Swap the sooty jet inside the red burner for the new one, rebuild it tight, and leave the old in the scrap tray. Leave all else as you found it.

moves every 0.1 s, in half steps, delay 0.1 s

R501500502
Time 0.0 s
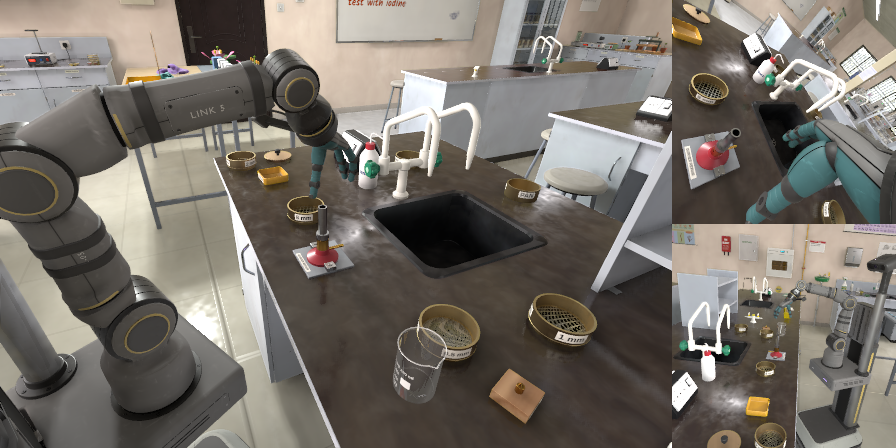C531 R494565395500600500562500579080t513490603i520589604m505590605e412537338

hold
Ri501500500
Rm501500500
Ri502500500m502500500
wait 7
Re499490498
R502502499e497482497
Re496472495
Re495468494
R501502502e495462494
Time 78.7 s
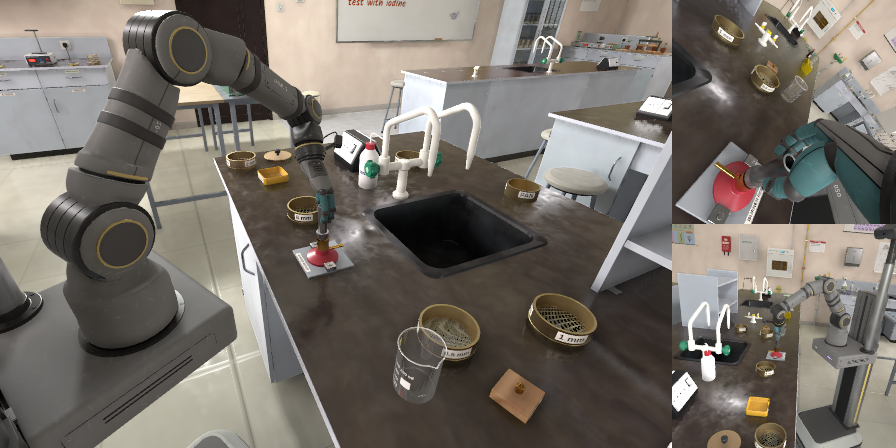C531 R489593415500600501521501402030t512518604i520560605m506560605e438511381

R500498500498634501500
R500498500498616501500
R500500500498602501500e524532516
R500500500500580500500e501524526
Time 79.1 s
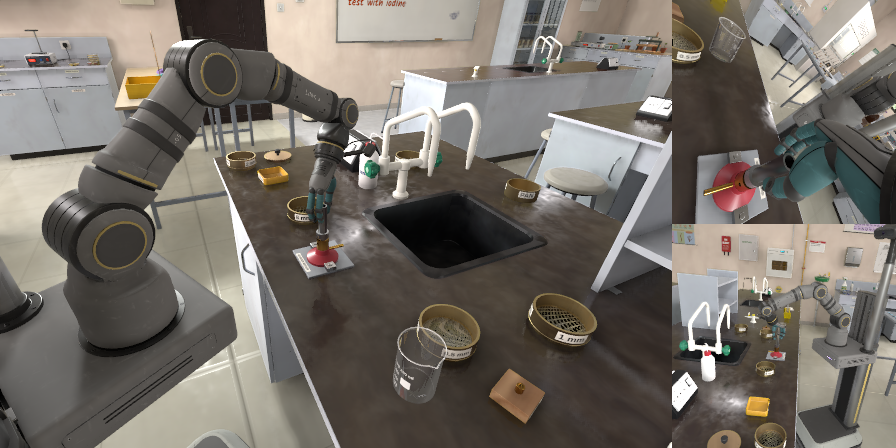C531 R489593415500600500450500413030t512518604i520560605m506560605e447519387

R501498502500552500500
hold
hold
hold
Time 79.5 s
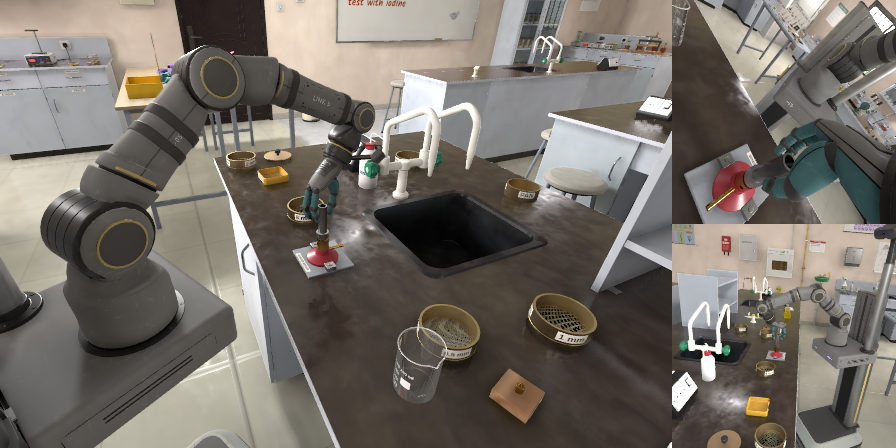C531 R489593415500600500428500431030t512518604i520560605m506560605e447522390

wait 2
R499500498500496500500t500506500i500495500m500495500
R499500498500490500500t500511500i500489500m500489500
R499500498500476500500t500504500i499499500m500498500
R502500499500462500500t501509498i499496499m499496498
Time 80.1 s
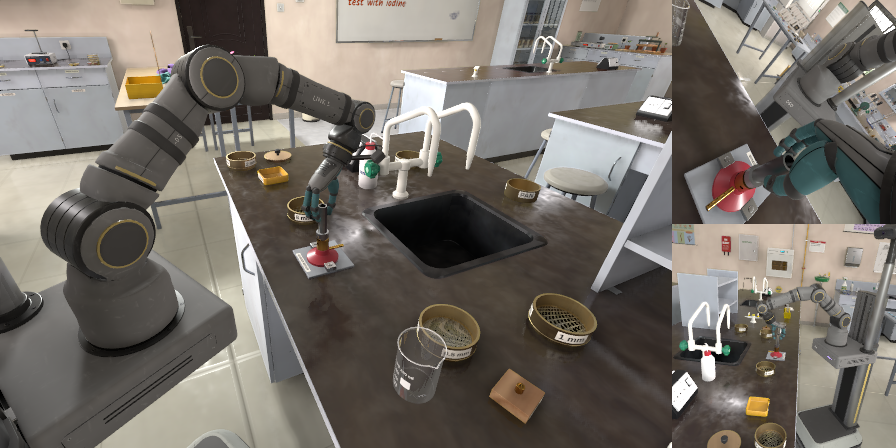C531 R489593415500600500428500430021t512522605i520555605m506556606e447522390

R502498499500440500500t502514496i499495498m499495497
R502496499500418500500t502516495i499493498m499493497
R500496497500392500500t501515495i499494498
R500494497500372500500t500515495m500495498
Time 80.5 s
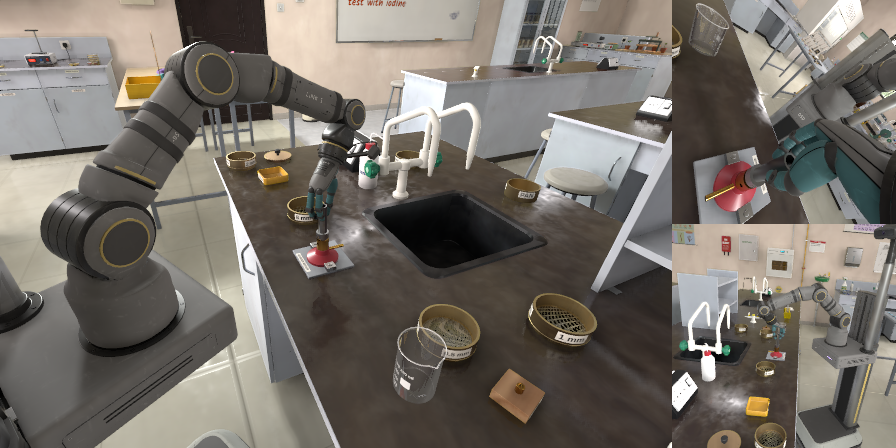C531 R489593415500600500450500413012t514527604i520552605m505552604e444521391

R500492497500356500500
R500492497500350500500m500495499
R502492496500346500500
R503492497499346498500
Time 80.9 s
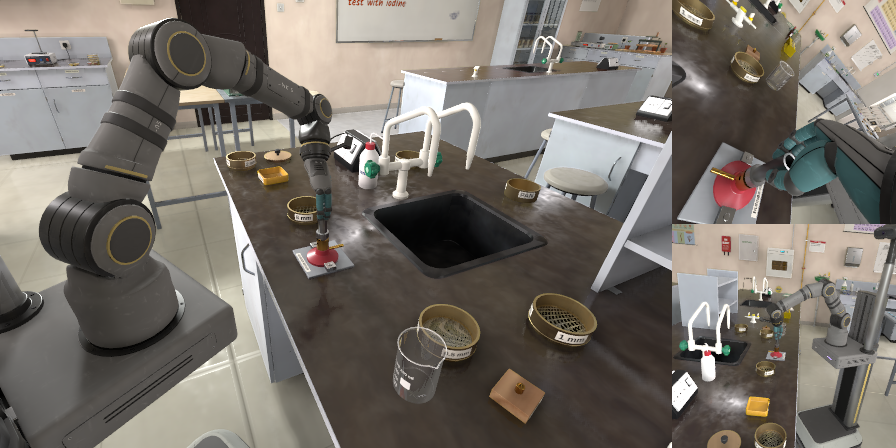C531 R489593416500600501520501402012t514527604i519552604m505551604e434513386

R503492497499346498500
R503492497499346498500
R502494499500346500500
R502494499500350500500
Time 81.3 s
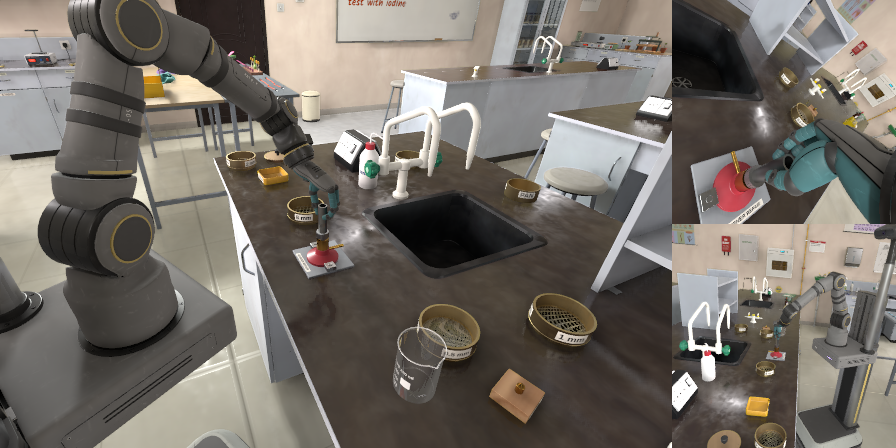C531 R489592416500600500586500449012t514526604i519551604m505551605e427503372

R502494499500370500500
R502494499502390499500
R502494499502408499500
R502494499503418500500
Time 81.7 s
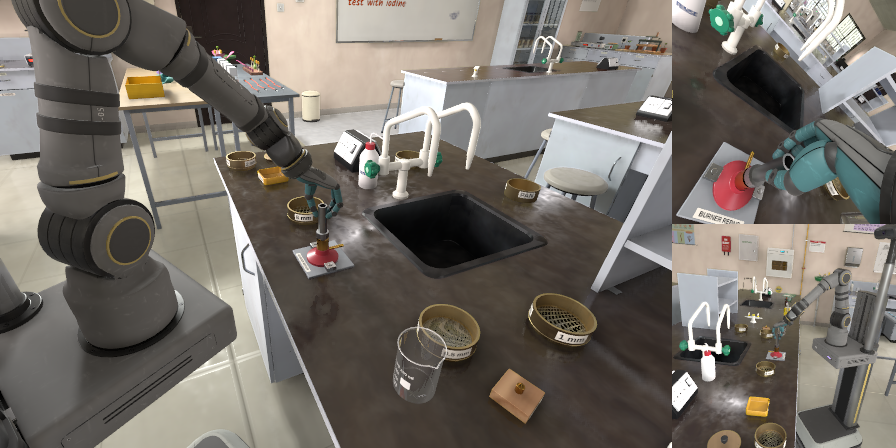C531 R489592416499600499598501521012t514526604i519551604m505551605e424499359

R503494500502432499500t498515495
R504494499502442499500
R504494499502450499500
R506494500502452499500
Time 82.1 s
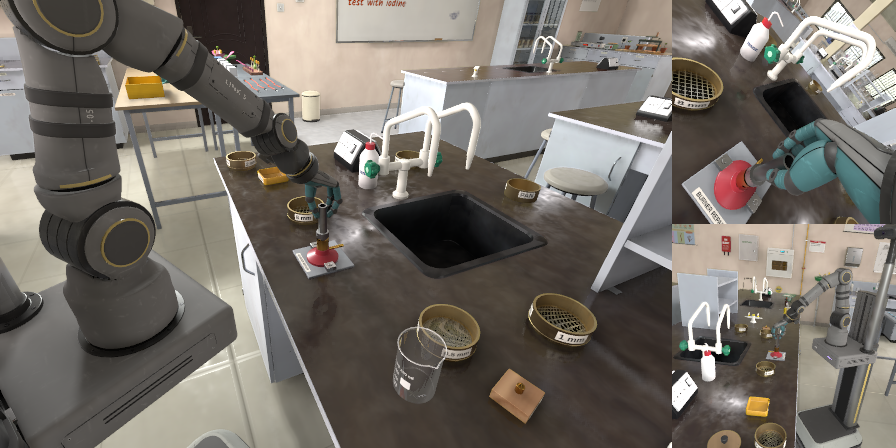C531 R488592416499600499582501558012t513527604i519552604m505552605e424498355

R506494500502454499500m500494497
R504494502502454499500
R504494502502440499500
R504492502502418499500
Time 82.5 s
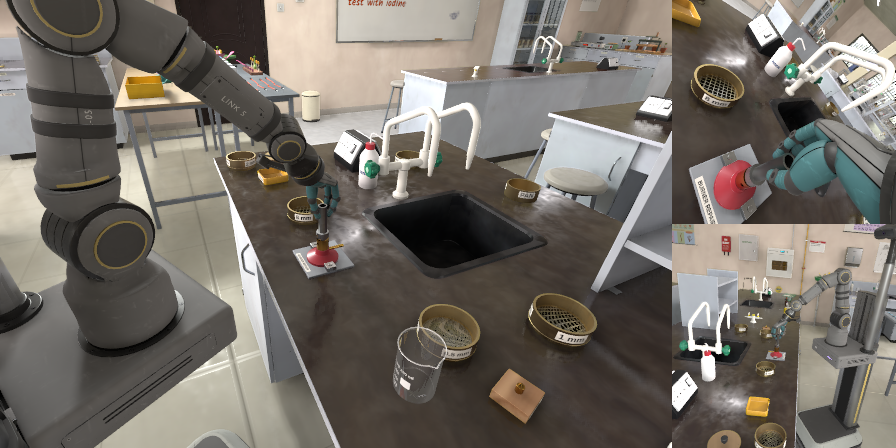C531 R488592415499600499565501576012t513527604i519552604m505552605e425498355

R503492503503396500500
R504492505503376500500
R503492503504360499500
R503492503503352500500
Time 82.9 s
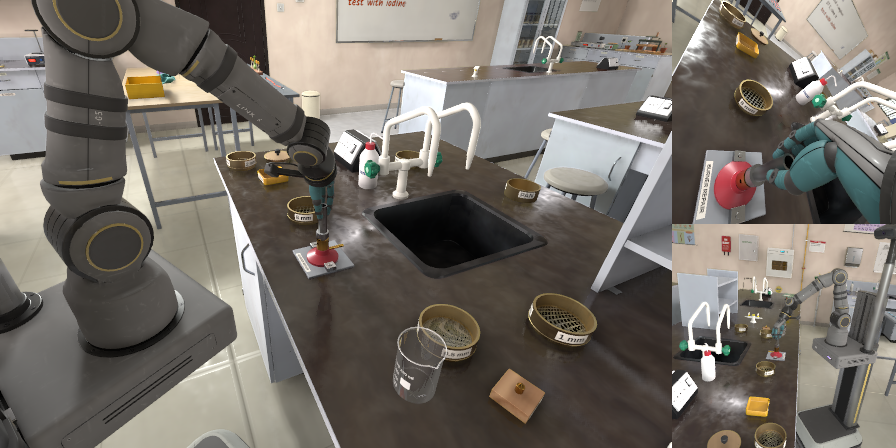C531 R488592415500600498520502598012t513527604i519552604m505552605e431500359

R501492502504348502500
R501494502501346502500
R498494501500346503500
R498494501498346501500e561564564
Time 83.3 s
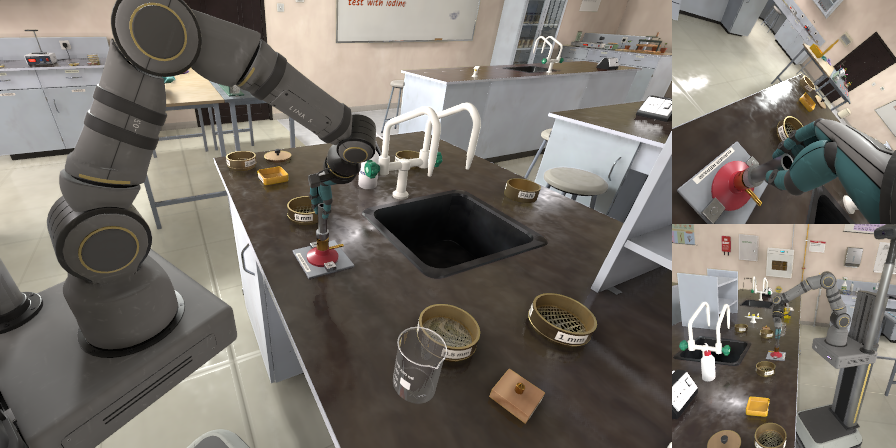C531 R489592415501600500443501582012t513526605i519551604m505550604e444507368

R500494500498348501500
R499494498498346501500
R499494498498350501500
R499494498498368501500
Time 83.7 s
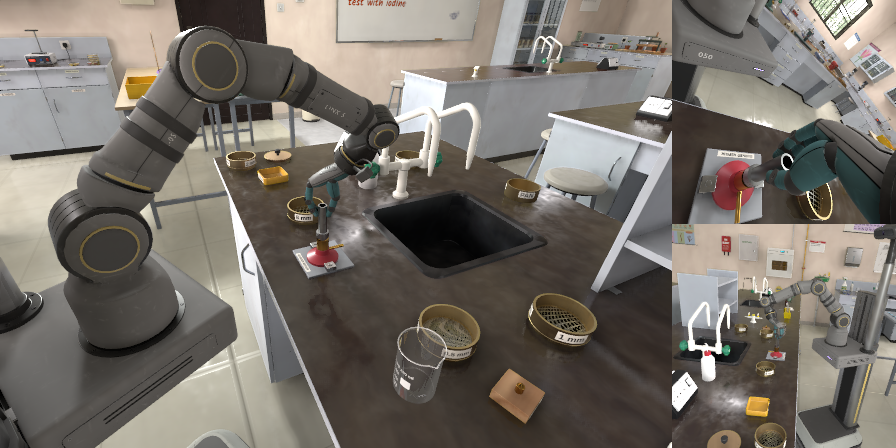C531 R489592415501600501400501503012t513526605i519552604m505551604e453518379

R499494498498388501500e505522525
R499494498496404501500e517514496
R499494498497422500500e529508476
R499492498499450498500
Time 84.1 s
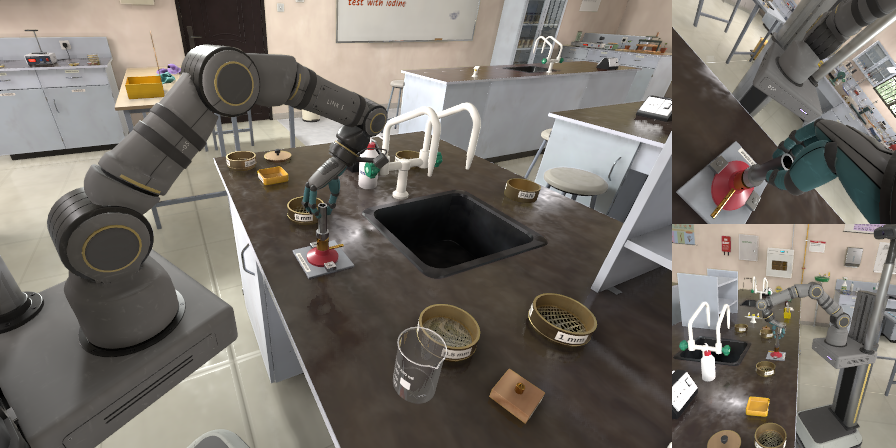C531 R489592415500600501414500449012t513526605i519552604m505551604e454521382

R499492498499474498500
Rt498515494i500495499
hold
hold
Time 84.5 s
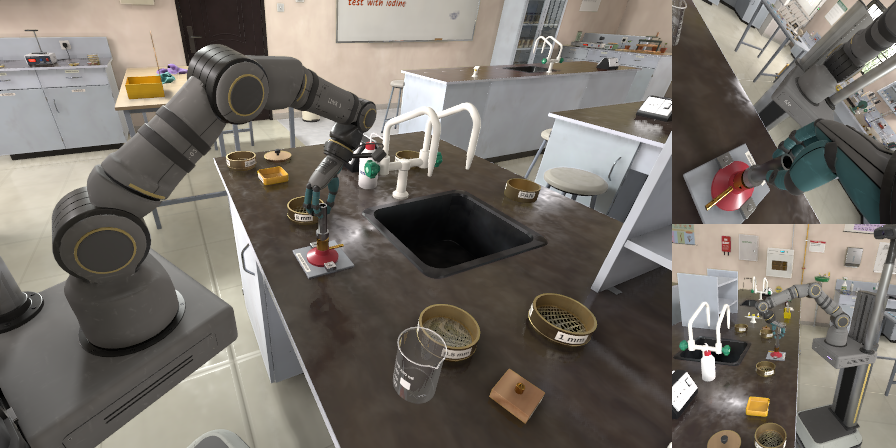C531 R489592416500600501427500432012t513527604i520552605m505551604e457521379

hold
R499500498499504498500t499508498i499497499m500497499
R499506498499510498500t500501500i499500500m500499500
R499508498499522498500t500499500i500501500m500501500
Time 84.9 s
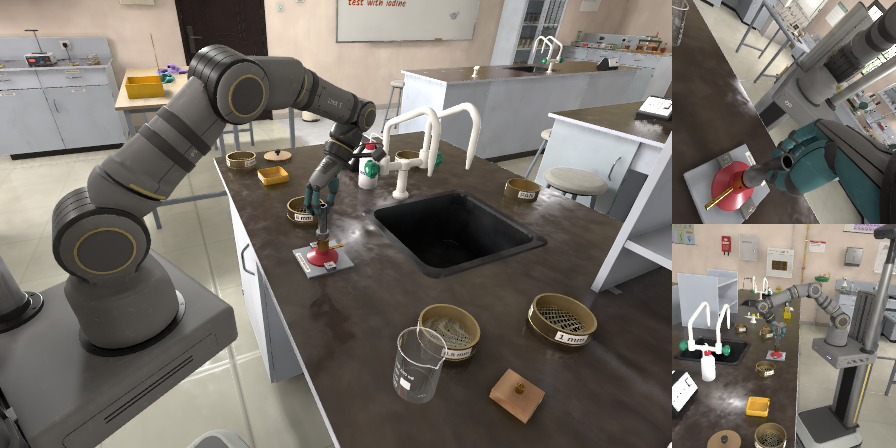C531 R489592416500600500427500431012t512527604i520552605m505551604e457522379

R499506498499538498500t500499500i500502500m500502500
R502504499500560500500t500499500i500503500m500503500
R502500499500582500500t500498500i500503500m500503500
R502500499500608500500t500494499i500505500m500506500
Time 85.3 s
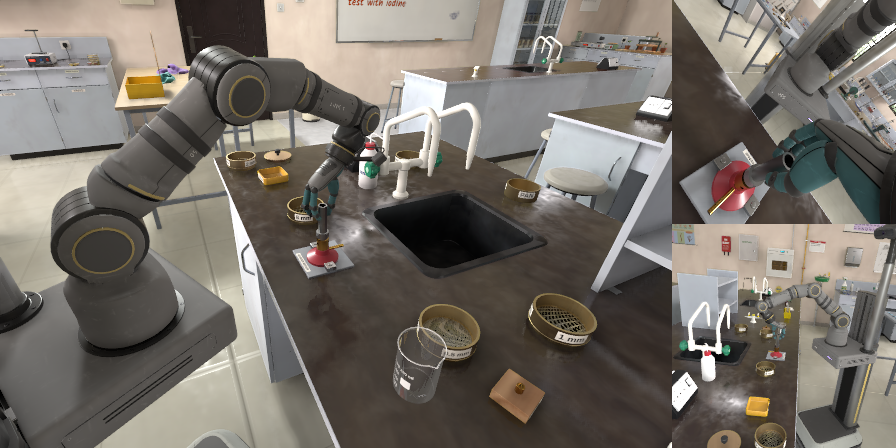C531 R488593416500600500414501450017t512524605i520554605m505553604e459521377

R500498500498628501500t500494500i500505501m500506501
R500498500498642501500t500496500i500504500
R501498502500650500500i500502500
R503498500500652500500m501501500
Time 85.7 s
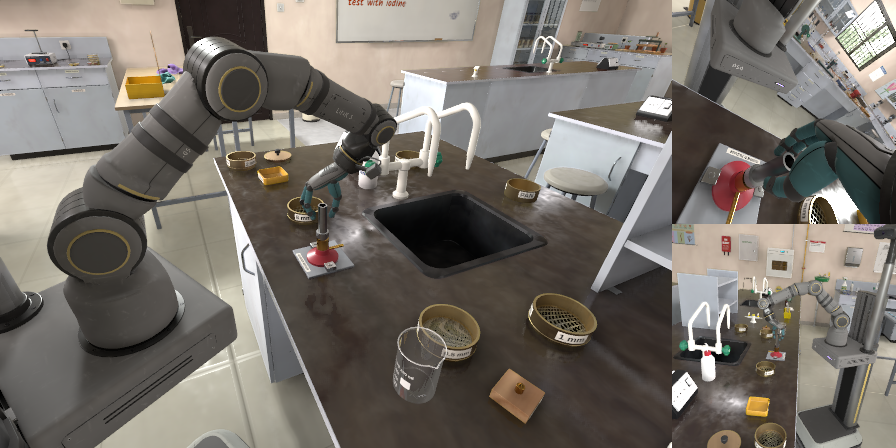C531 R488593416501600500400501506028t512519604i520559606m505559605e458518371

R503498500501652502500
R503498500501652502500
R503498500501652502500
R503498497500652500500
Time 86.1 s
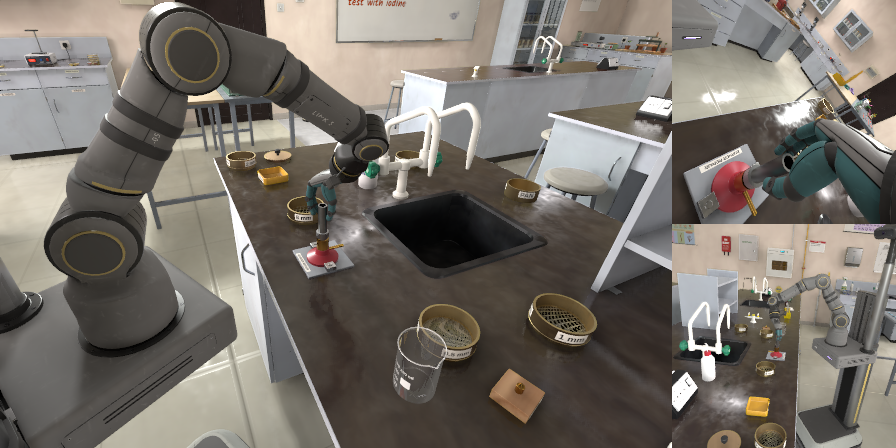C531 R488593416500600500437501578029t512518604i520560605m506560605e449508362

R503500497500650500500
R502500496500638500500
R503502495500626500500
R503500495500610500500
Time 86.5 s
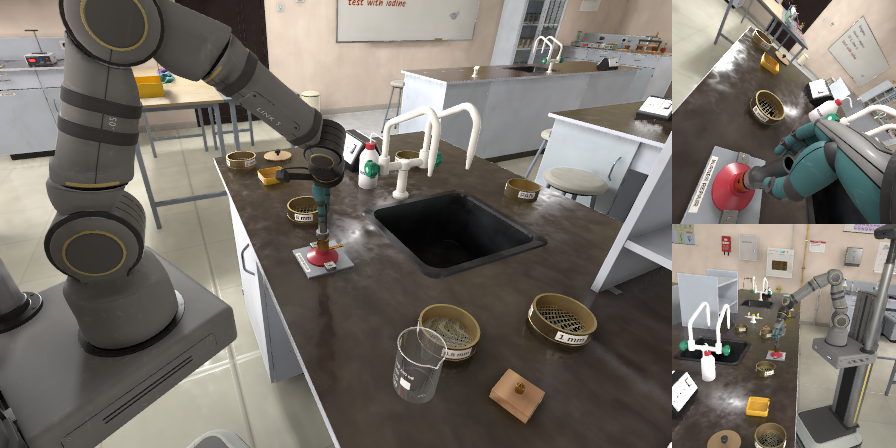C531 R489593416500600499514501599029t512518604i520560605m506560605e434500357

R503498497500586500500
R503498500502566499500
R503498503502552499500
R503498503502546499500
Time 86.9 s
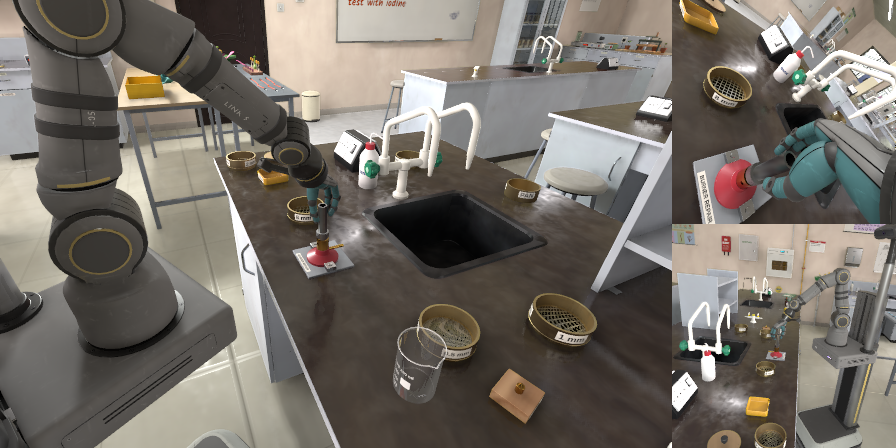C531 R489593415499600499565501576029t512518604i520560605m506560605e426498355

R501498502502544499500
R501498502500544500500
R503498500500548500500
R506498500500562500500
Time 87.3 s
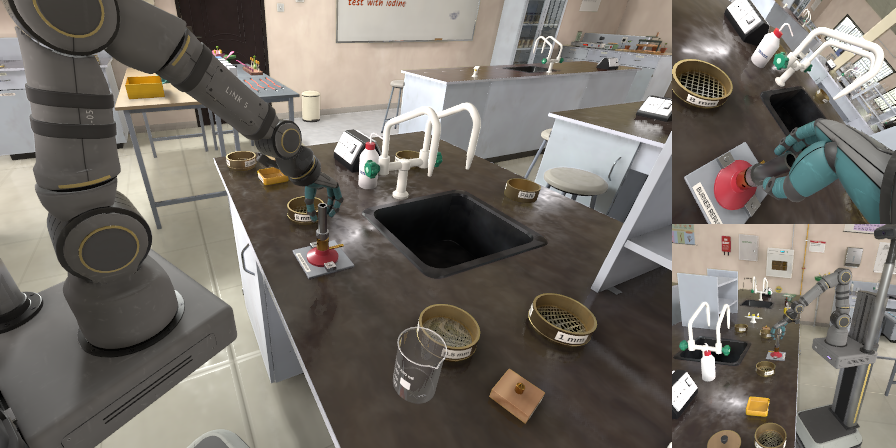C531 R488593415499600500579501561029t512518604i520560605m506560605e424498355

R507498499500576497500
R506498500499590496500
R506496500499608496500
R506496500500628497500
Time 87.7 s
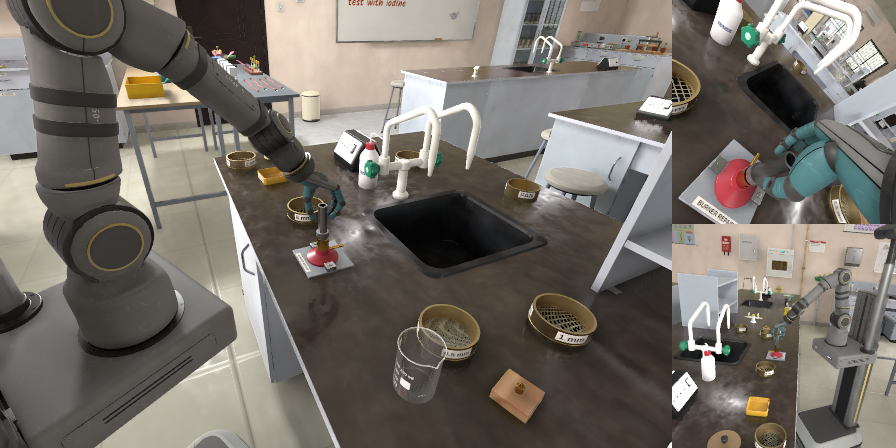C531 R489593415498600499596502528029t512518604i520560605m506560605e425499357

R503498500500642497500
R499500498500648497500
R497500497499650498500
R497500497499652498500
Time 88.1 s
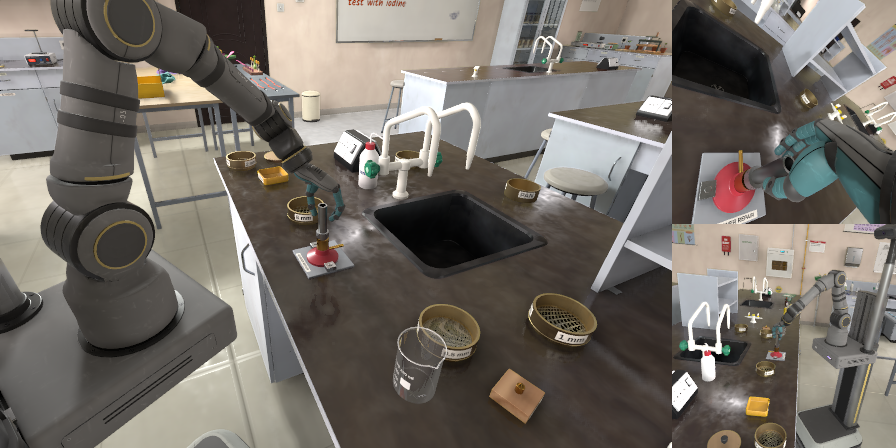C531 R489593416499600501591501458029t512518604i520560605m506560605e430502368

R496500498497652500500
R497500500498652501500
R497500500498650501500
R500500500498648501500
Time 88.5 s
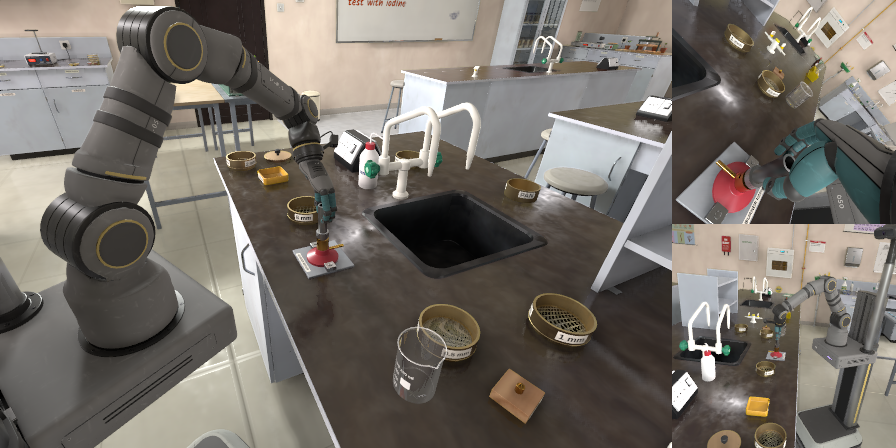C531 R489593415500600501529501404029t512518604i520560605m506560605e438511382

R500498500498632501500
R500498500498614501500
R499500498498600501500e520530517
R500500500500578500500e499524527
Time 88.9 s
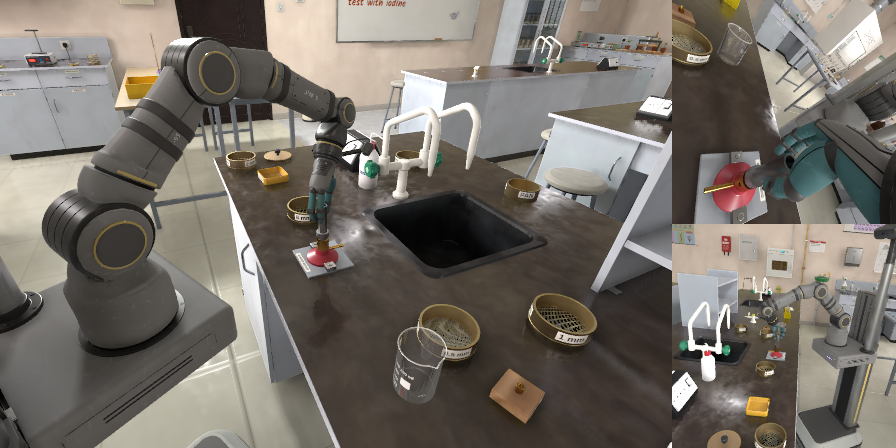C531 R489593415500600500455500410029t512518604i520560605m506560605e447519387

R501498502500548500500
hold
R500498500
hold
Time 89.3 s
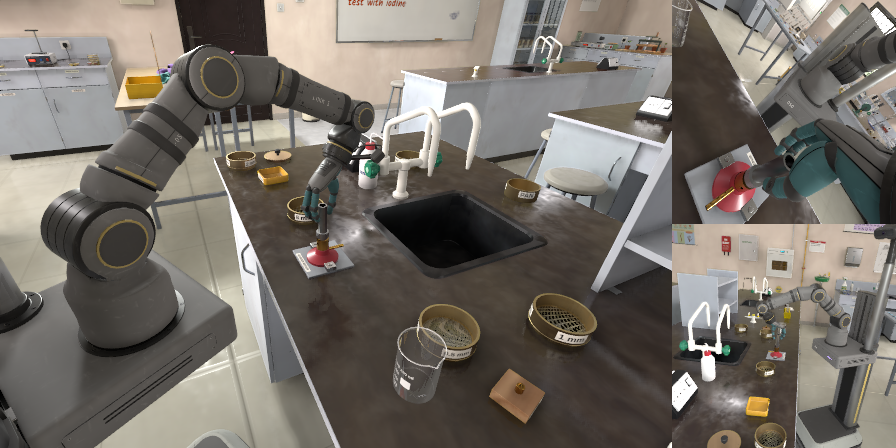C531 R489593415500600500428500430029t512518604i520560605m506560605e447522390

hold
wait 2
R502500499500496500500t501503500i500498500m500497500
R503498500500492500500t501509500i500492500m500492500
R501498502500478500500t501503500i500497500m500498500
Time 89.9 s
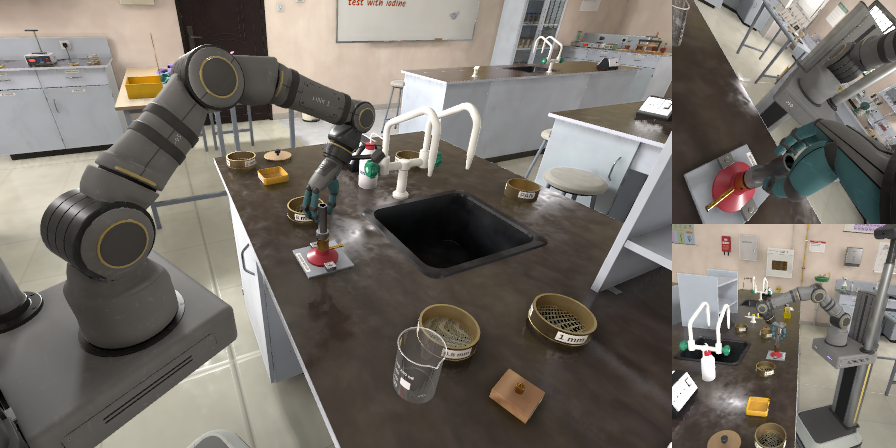C531 R489593415500600500429500430024t513521604i520557605m506557605e446522390

R500498500500462500500t501507498i499497499m500497499
R500498500500440500500t500503500i500497500m500496500
R502498499500418500500i500496500
R502496499500392500500t499497501m500496501
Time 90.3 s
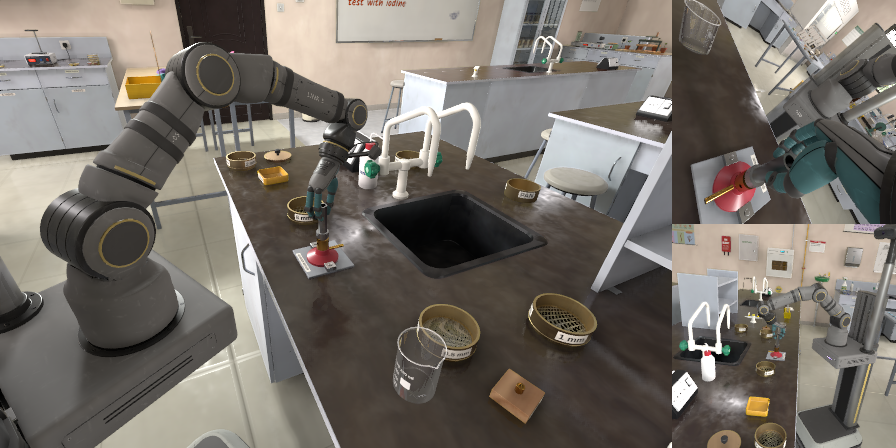C531 R489593415500600500445500416016t513524604i520554605m506553605e445522391

R502494499500372500500t499501500i500500499m500499500
R502494499500358500500t500508498i499498499m499497498
R503494500500352500500t501514496i499495499m499495497
R502494499498348501500t501516495i499494499m499493497
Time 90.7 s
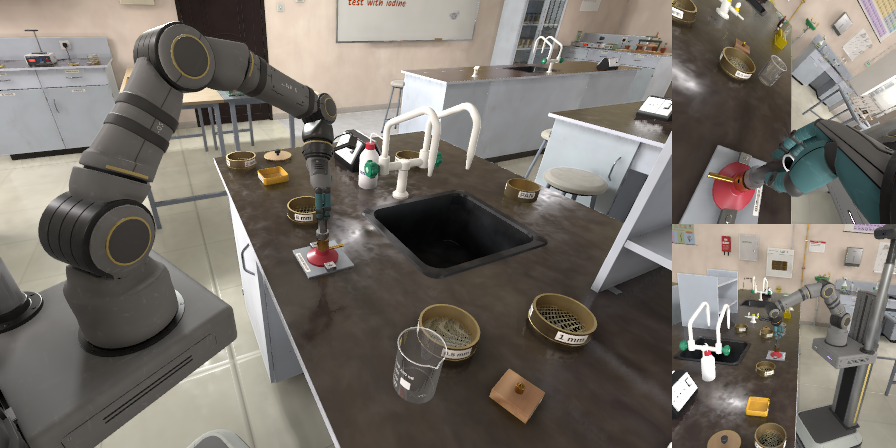C531 R489592415500600501511501401014t513525605i519551604m505551605e437515388

R502494499500348500500
R502494499500348500500t500516495i499494498m500493497
R502496499500348500500t499516495
R502496499500348500500
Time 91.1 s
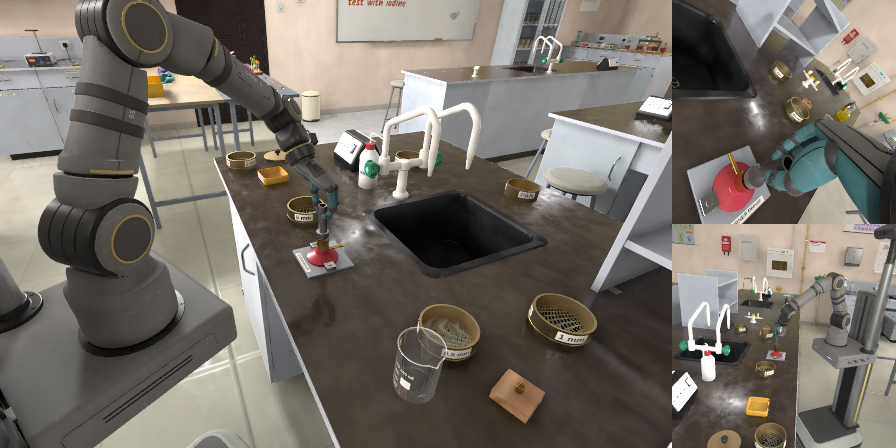C531 R489592416499600500581501441012t514525604i519550605m505550605e428505376

R502496499500352500500
R502494499502372499500
R502494499502394499500
R502496499503410500500
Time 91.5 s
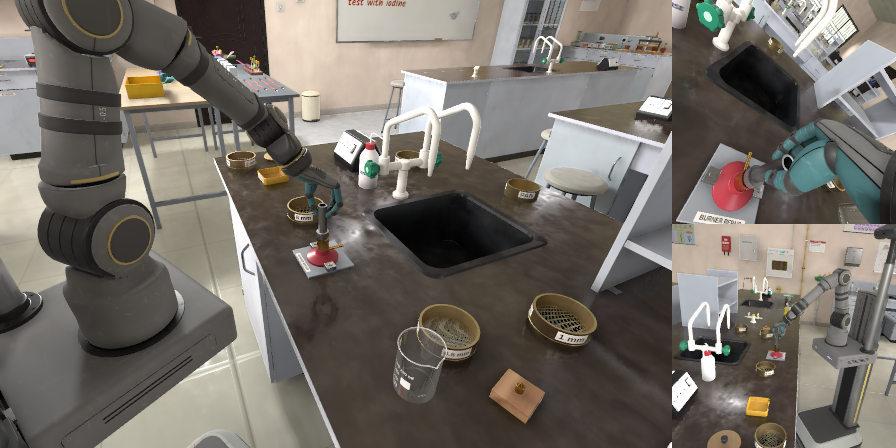C531 R489592416499600499599501515012t514526605i519550605m505550605e424499361

R502496499501420502500
R503496500503432500500
R504496499502444499500t498514495i499492497
R504496499502452499500
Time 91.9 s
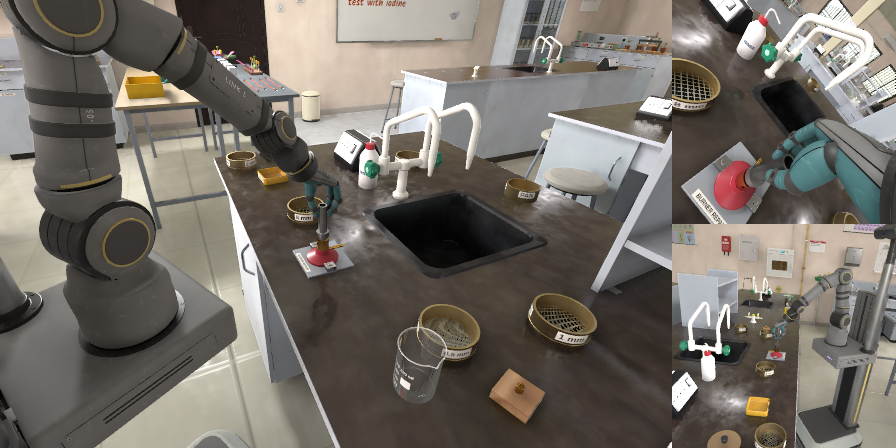C531 R488592416498600499583502556012t514527604i519551605m505552605e424498355

R504496499500454497500
R506494500500452497500
R504496502502452499500t499512496i499495498m500493497
R503498503500438500500t499510497i499496499m500494498
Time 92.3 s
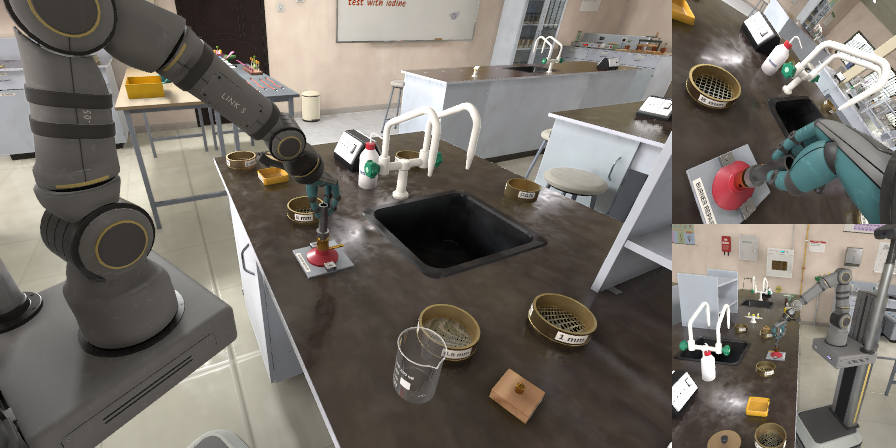C531 R489591415500600499564501577012t512526604i520550604m505552605e425498355

R501496504501416502500
R501496504503394500500t500510497
R503494503504374499500
R503496503504360499500t501512496i500495498
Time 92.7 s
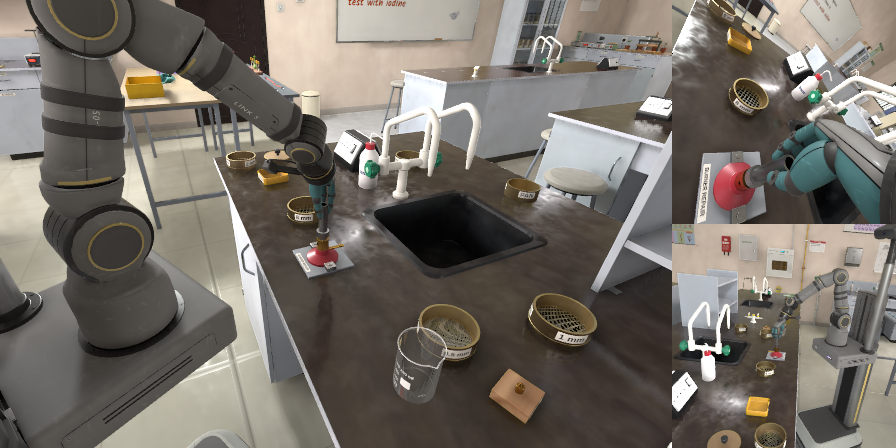C531 R489591416499600498527502596012t511526604i519550605m505552605e428499357

R501496502503352500500t501513496i499494498m500492497
R499498498503348500500t501515495i499493498
R499498496501348502500
R499500496501348502500
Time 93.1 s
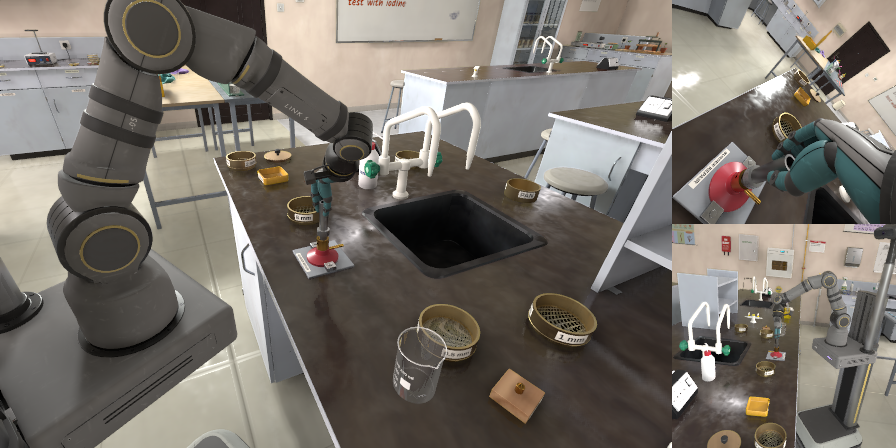C531 R489591416501600500449501586012t512526604i520550605m505552606e441505366

R499500496500348503500e561564564
R500498497498348501500
R499498498498348501500
R500498497500354500500
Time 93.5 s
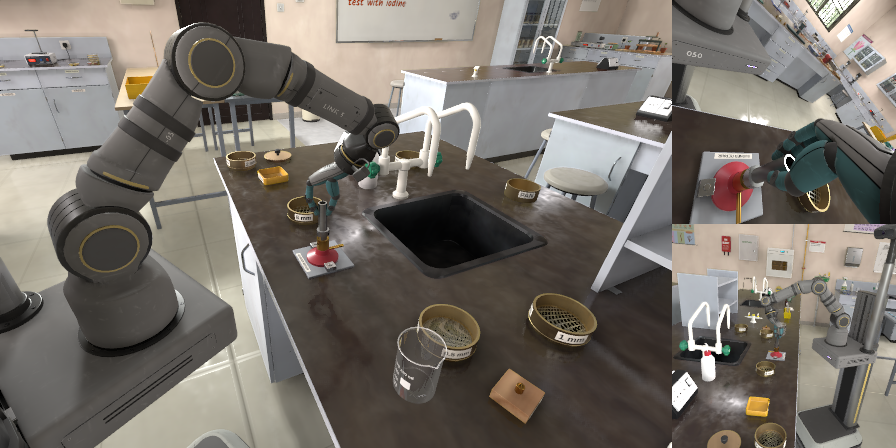C531 R489591416501600500400501510012t511526604i520550605m505552606e453516378

R502498499500372503500
R502496499498392501500e505520519
R499498498498408501500e521512490
R502498499500428500500t502509497i499495498m500494497e531508471
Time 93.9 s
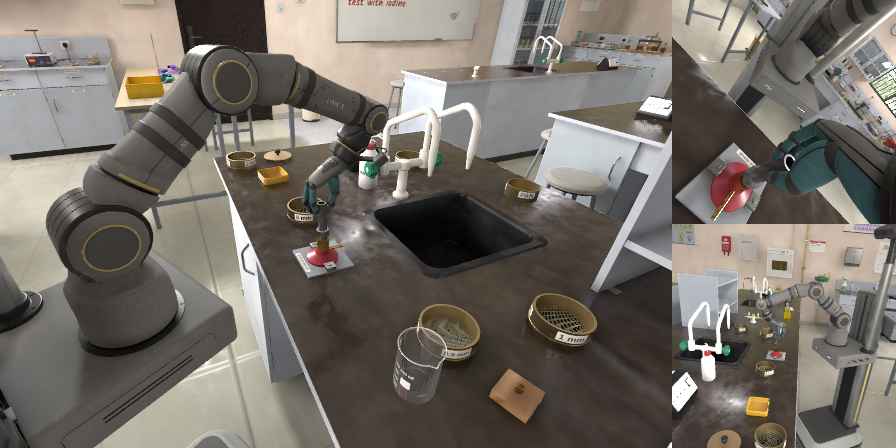C531 R488591415500600500415500447012t511526604i520550605m505552606e454521382

R503498500502454499500t502510497
Rt502512496i499494497m500493497
Rt501511497i499496498m500495498
R500498500
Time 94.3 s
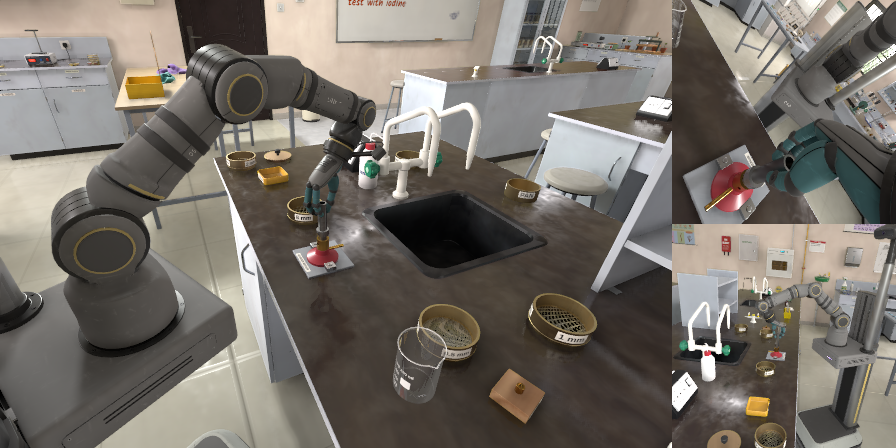C531 R489591415500600500427500431012t512526604i520549604m505551605e457521379

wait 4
R500498500
hold
hold
R500490500500516500500t501509498m500496499
R500482500500532500500i499496499
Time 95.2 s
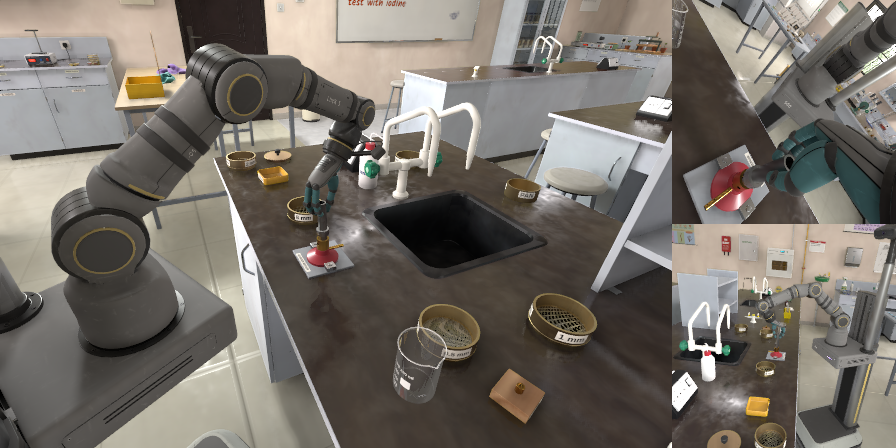C531 R489591416500600500428501431012t512526604i519550604m505551605e457521379

R500474500500544500500t501508498
R500470500500548500500
R500470500498550501500
R500472500498548501500t501509498m500495498
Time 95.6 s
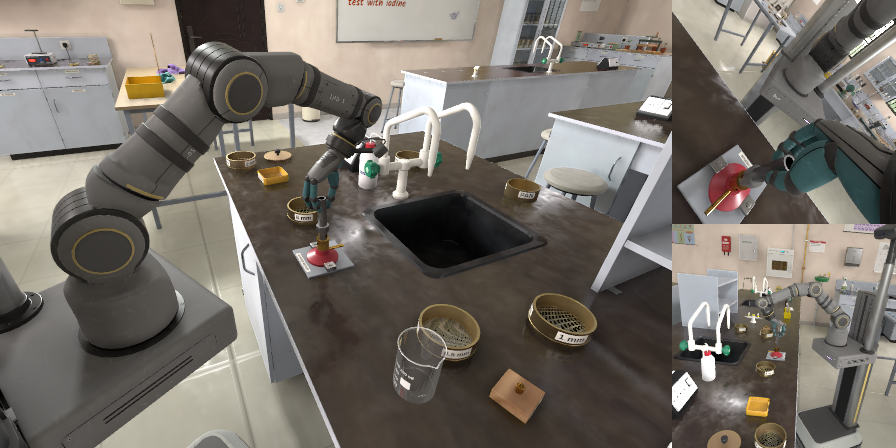C531 R489587416501600500415501447013t512526604i519550605m505552606e458520377

R500480500501536502500t501510497
R500488500i499495498
hold
R502498499500502500500
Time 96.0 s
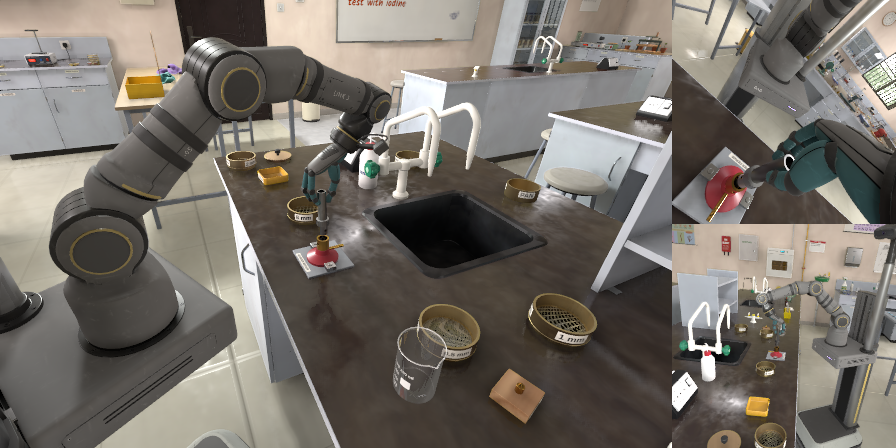C531 R488584416500600500406500466012t513526604i519550605m505552606e458519375

hold
hold
R500498500500534500500
R500498500500570500500
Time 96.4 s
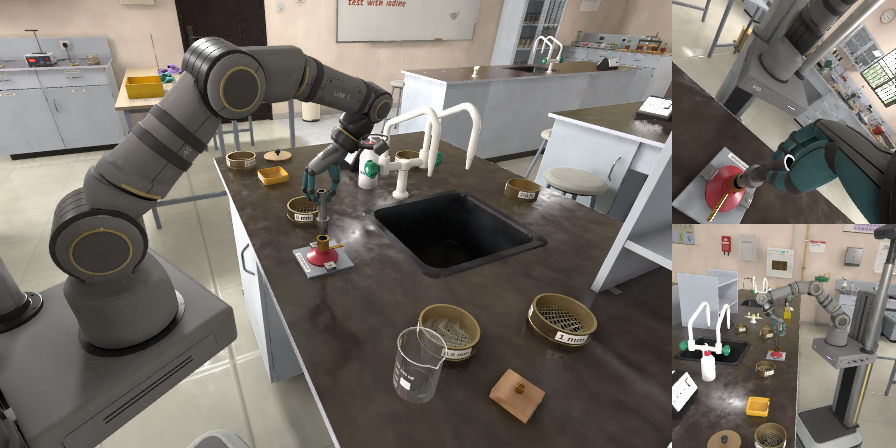C531 R489584416500600500406500467012t513526604i519550604m505552606e458519375

R502498499500598500500
R500498497500606500500
R505498491500592500500
R510498478500574500500
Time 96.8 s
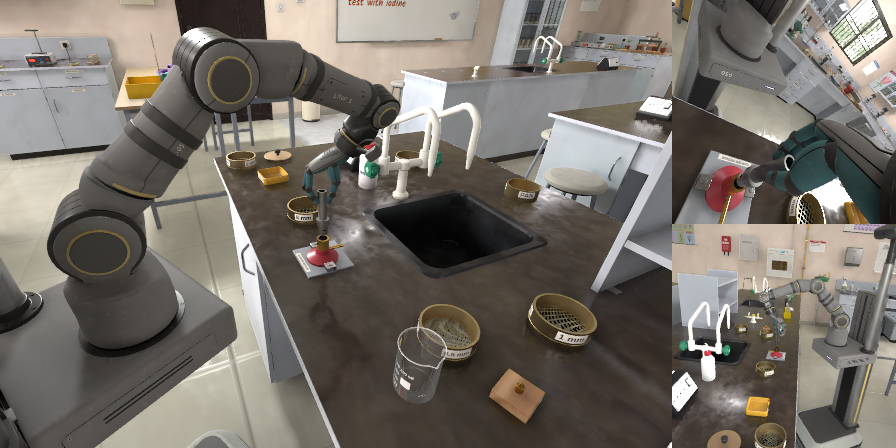C531 R488584416501600500400501509012t513526604i519550604m505552606e456515370

R519498463501560502500
R526498447501552502500
R535498429500550500500
R540498417500548500500
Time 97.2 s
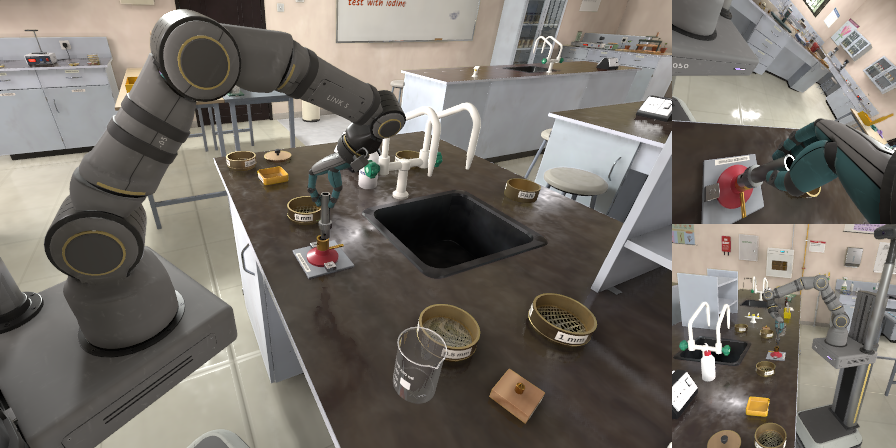C531 R491584411500600500411500546012t513526604i519550604m505552606e453510364

R542500413500548500500
R540504414500546500500
R535514426500548500500
R528524440498548501500
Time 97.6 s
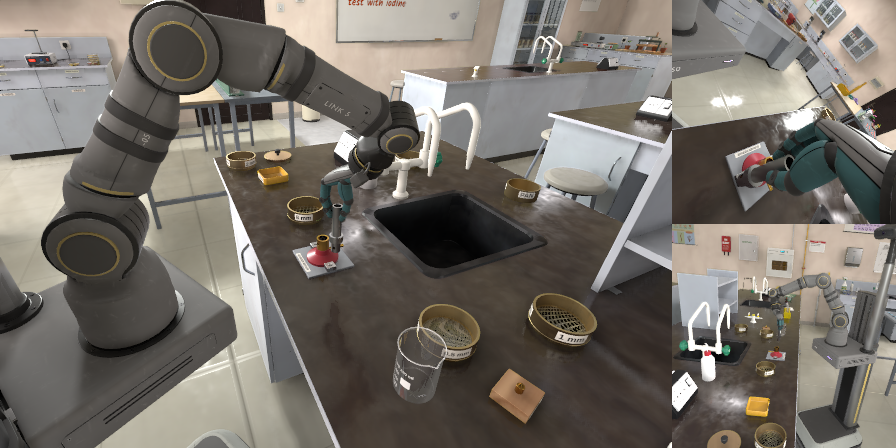C531 R497584398500600500426500567012t513526604i519550604m505552606e451508358

R519540458498546501500
R514554473500542500500
R508566485499530498500
R504570492
